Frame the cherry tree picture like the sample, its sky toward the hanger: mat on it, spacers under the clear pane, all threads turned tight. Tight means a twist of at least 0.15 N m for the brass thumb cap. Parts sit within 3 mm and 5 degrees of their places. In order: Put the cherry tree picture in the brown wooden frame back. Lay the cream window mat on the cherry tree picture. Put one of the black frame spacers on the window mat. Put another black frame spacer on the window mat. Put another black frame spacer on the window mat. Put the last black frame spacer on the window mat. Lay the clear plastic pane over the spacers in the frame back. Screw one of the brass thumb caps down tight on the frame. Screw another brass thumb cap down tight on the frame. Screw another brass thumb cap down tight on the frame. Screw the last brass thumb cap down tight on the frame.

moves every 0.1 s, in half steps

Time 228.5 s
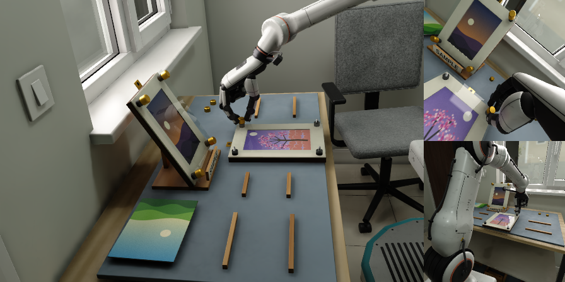C527 R510640556502600499401502512013t520549676i534584678m509582678r485561580l469559572e634542526

R501498496503544501500
R501498496502542499500
R501498496502542499500
R501498496502544499500
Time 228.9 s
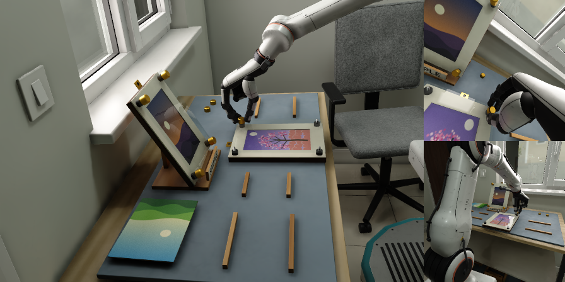C527 R510640555502600499410502544013t520549676i534584678m509582678r485561580l469559572e636541522

R501498496502548499500
R499498496502556499500t504512497i499494498
R499498498503560501500
R499498498502570499500
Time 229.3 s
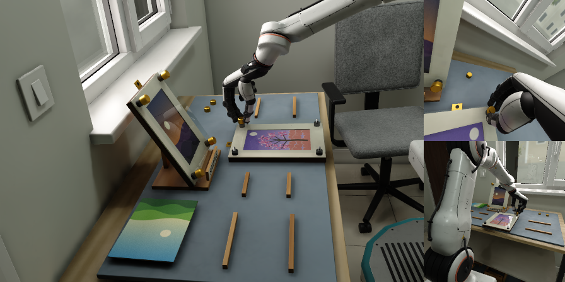C527 R510640555501600498437502577013t521549676i534584677m509582678r485561580l469559572e633542520

R499498498502584499500
R499498496502590499500
R497498497501590497500
R497498499501588497500
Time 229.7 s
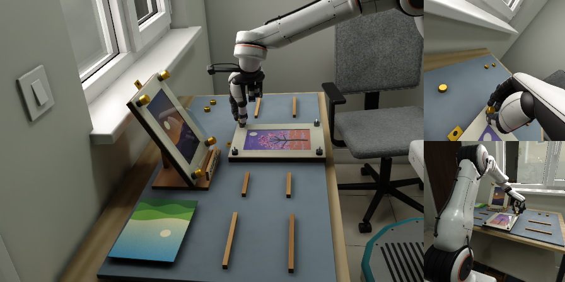C527 R510640555500600498498502600013t521549676i534584677m509582678r485561580l469559572e619550517

R497498499499582498500
R499498498499580498500
R500498500499572498500
R498498501499562498500
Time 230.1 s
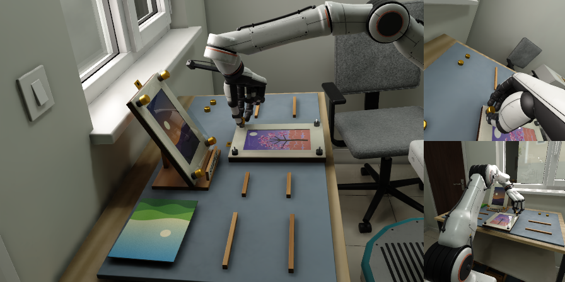C527 R510640555499600499553502585013t521549676i534584678m509582678r485561580l469559572e602565518

R501498502499558498500
R501498502500542500500
hold
hold
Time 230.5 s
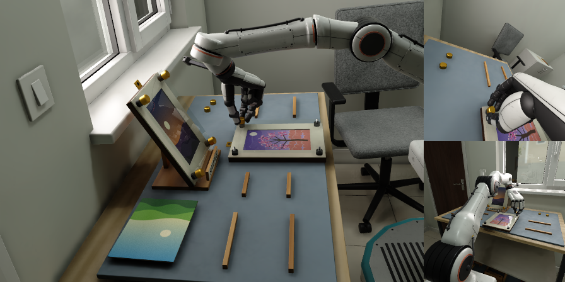C527 R509640555498600499572502570013t521549676i534585678m509583678r485561580l469559572e594577520

hold
Rt502508498i499495499m500496498
Rt501502500i500499500m500499500
Rt500499500i500501500m500501500
Rt500499500i500502500m500502500
Rt500498500i500502500m500502500
Rt500498500i500503500m500503500
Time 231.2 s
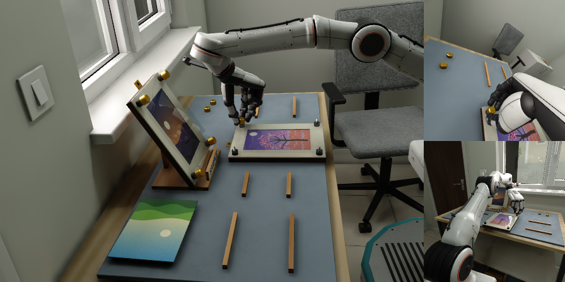C527 R509640555499600499571502570018t521547677i534587678m509585678r485561580l469559572e593577520

R502498499t500496500i500504500m500504500
Ri500502500m500504500
R502498499i500500499
Ri500499500m500501500
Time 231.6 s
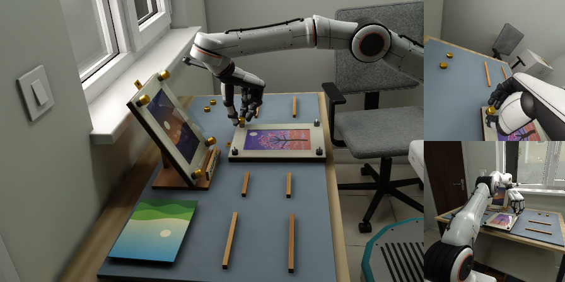C527 R509640555499600499571502570024t521543677i534589677m509589678r485561580l469559572e593577520

R503498501500496500500m500501500r501499501l500499501
R503496501500474500500t501500500r501498505l500498505
R502492499500452500500r501498506
R504490499500440500500i500501500m500501500r500498506l501498505
